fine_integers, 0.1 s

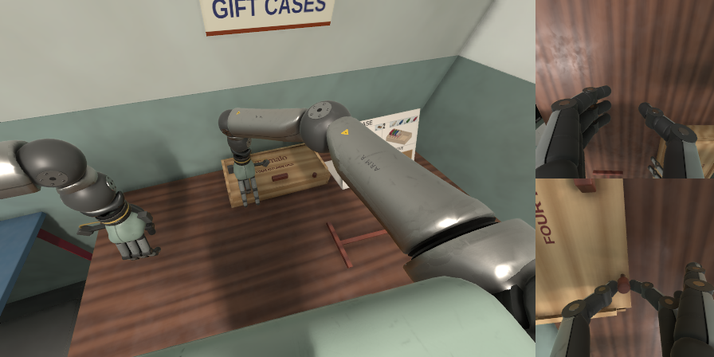R 617 -31 907, -7 -1 -100, -99 -9 7, 12, tips 0 -17 145, 23 89 140, 0 12 146, -23 81 144. L 408 265 1010, 0 -1 -100, 100 0 0, 39, tips 0 30 145, 23 -28 147, 0 -27 147, -23 -28 146. Base. Head -12 50. Camera 131 -14 1536, 63 -14 -77, -21 -98 0
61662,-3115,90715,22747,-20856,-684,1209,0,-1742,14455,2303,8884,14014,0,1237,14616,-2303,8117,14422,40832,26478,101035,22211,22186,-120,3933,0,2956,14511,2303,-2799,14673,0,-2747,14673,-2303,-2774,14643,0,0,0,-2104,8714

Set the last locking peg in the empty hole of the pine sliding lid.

61663,-3055,90227,22748,-20854,-686,0,0,-360,13900,2303,8832,14078,0,-700,13657,-2303,8107,14429,40830,26482,101033,22204,22178,-135,3964,0,2980,14504,2303,-2771,14688,0,-2803,14639,-2303,-2745,14644,-2,7,2,-2097,8707
